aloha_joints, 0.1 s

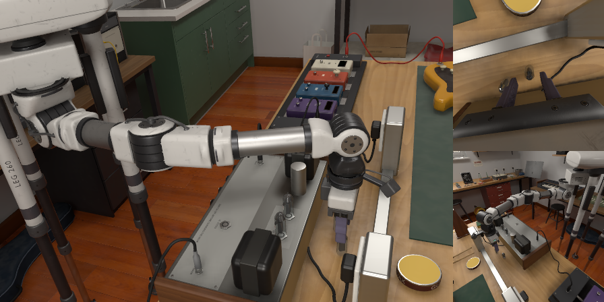R joints -25 96 -96 40 -82 91 20, 732 496 70, -1 0 -100, 71 -71 -1, 46. Torso joints 622. Camera 1265 75 683, -81 28 -52, 39 91 -11
[-0.440, 1.668, -1.668, 0.697, -1.427, 1.584, 0.350, 0.42, 0.622]

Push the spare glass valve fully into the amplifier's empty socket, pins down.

[-0.450, 1.699, -1.656, 0.760, -1.415, 1.607, 0.424, 0.42, 0.622]
